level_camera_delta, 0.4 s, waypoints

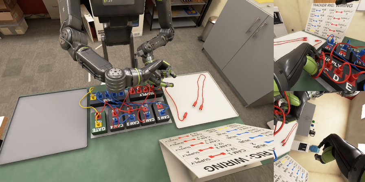R 155 383 319, 92 31 -25, 33 -22 92, 13, tips 15 27 124, 15 67 125, 6 43 74, -10 41 66, -22 39 59. L 114 572 405, -19 74 -64, -89 14 43, 2, tips 23 -33 108, 19 -55 109, 6 -45 63, -10 -43 56, -22 -42 51. Base. Camera 625, 4 82 56, 100 -5 0

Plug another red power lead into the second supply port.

R501500500500500500499t500500500i500500500m500500500r500500500l500500500 L501498500501501500499t499473479i507528476m500501501r500500500l500500500 B500501500
